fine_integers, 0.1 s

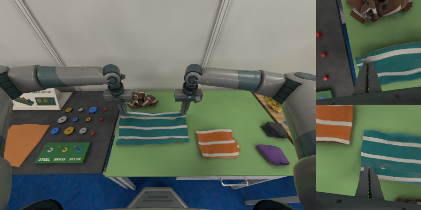R 557 -149 927, 0 0 -100, -1 100 0, 3. L 554 195 927, 0 1 -100, 1 -100 -1, 3. Base. Head 0 48. Camera 135 0 1467, 67 0 -75, 0 -100 0
55673,-14878,92701,233,-31395,20,302,55415,19514,92698,-31346,-103,-48,297,0,0,0,12,8378

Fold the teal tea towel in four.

57476,-14862,90906,241,-31445,17,596,57218,19534,90899,-31349,-104,-116,584,1,12,1,14,8377
